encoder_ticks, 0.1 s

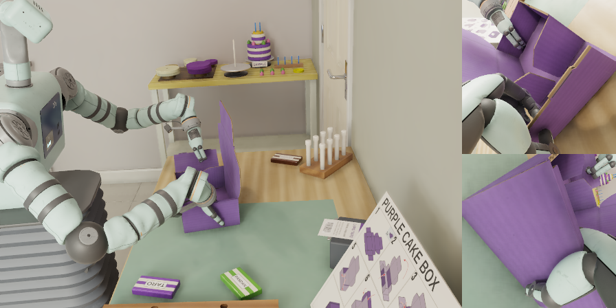R joints 41 37 -33 93 85 -72 -39, 535 -116 817, 38 -1 -93, 2 100 -1, 3, tips 8 29 103, 15 44 103, 4 46 103. L joints 31 44 -17 105 96 -85 -26, 494 199 858, 24 1 -97, -18 98 -4, 2, tips 13 -21 89, 18 -36 85, 5 -36 60. Torso joints 231. Base. Camera 552 -1316 1533, 2 92 -40, 100 -6 -8
2519,2469,1670,3110,3017,1231,1610,3,8,29,103,15,44,103,4,46,103,2403,2554,1850,3240,3143,1077,1756,2,13,-21,89,18,-36,85,5,-36,60,231,0,0,2048

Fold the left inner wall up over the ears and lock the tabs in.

2511,2462,1670,3098,3011,1243,1588,0,16,58,89,17,31,96,4,41,101,2406,2553,1848,3237,3143,1076,1757,0,15,-35,85,20,-27,80,5,-36,57,230,0,0,2048
